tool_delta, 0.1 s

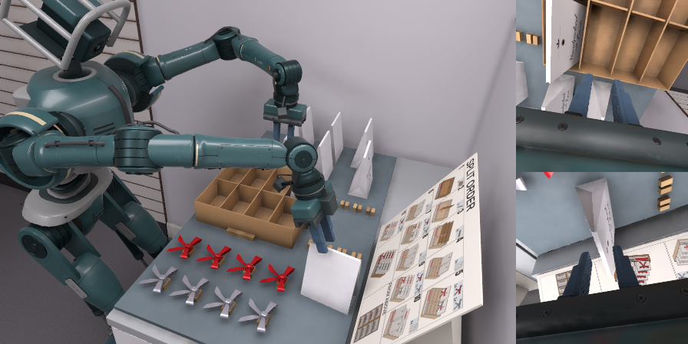R 152 611 652, 32 93 -18, 50 -1 86, 30. L 80 589 1039, -1 100 0, -92 -1 39, 26. Base. Camera 778, 1 55 83, 100 -1 0

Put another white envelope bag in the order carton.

R505500512500500500500 L500500500 B500500500
